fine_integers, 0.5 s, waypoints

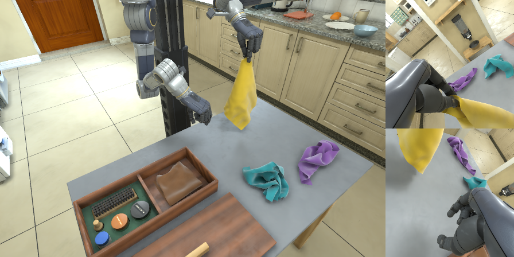R 401 -153 127, 0 0 -100, 72 69 0, 22, tips 15 21 125, 15 73 125, 6 44 74, -10 40 66, -22 39 60. L 406 60 330, 25 0 -97, -97 -4 -25, 0, tips 12 -38 126, 17 -49 125, 7 -45 63, -10 -43 56, -22 -42 51. Base. Camera 954 -519 654, -65 39 -65, 53 85 -3
40089,-15331,12657,-12299,-28871,13,2196,1511,2112,12457,1550,7256,12513,596,4358,7416,-975,4033,6598,-2151,3926,5953,40625,6048,33021,-21266,20495,-2659,0,1230,-3780,12626,1701,-4879,12483,664,-4491,6297,-996,-4331,5607,-2201,-4218,5106,0,0,0

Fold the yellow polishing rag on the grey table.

39983,-14555,12525,-11299,-29299,-59,2227,1537,2144,12387,1519,7253,12560,584,4310,7398,-980,4038,6528,-2105,3882,5980,41921,6810,29958,-22734,19177,-2007,49,1678,-6369,11730,2093,-2962,11568,665,-4499,6298,-1011,-4315,5581,-2167,-4222,5111,6,21,0
